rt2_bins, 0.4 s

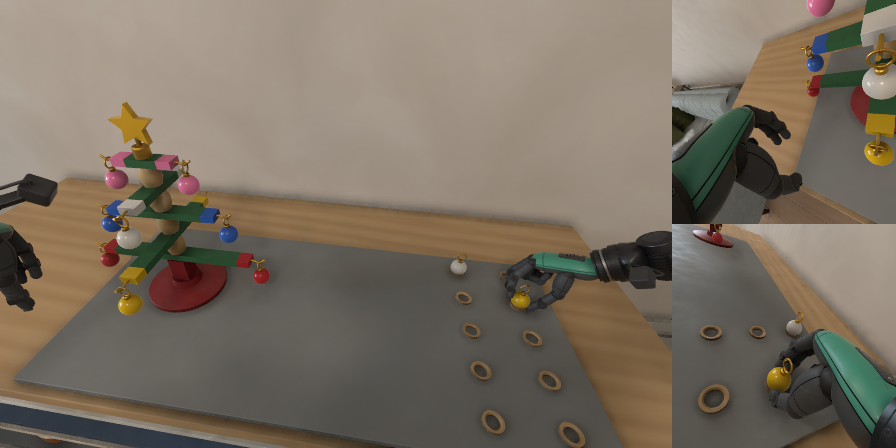R 522 -464 34, -4 35 -94, 79 58 18, 26, tips 15 26 124, 24 67 125, 6 67 125, -10 40 60, -21 40 54. L 519 363 185, 0 1 -100, -88 -47 0, 48, tips 15 -15 124, 24 -78 125, 6 -78 125, -10 -40 66, -21 -39 60. Base. Head -9 28. Camera 159 -14 525, 80 -13 -59, -15 -99 2

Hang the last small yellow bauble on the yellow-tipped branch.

0 128 128 153 128 128 128 224 128 128 128 128 128 128 128 128 128 128 129 127 128 129 127 128 128 128 128 128 128 128 128 128 128 128 128 128 128 128 128 128 128 128 128 128 128 128 128 128 128 128
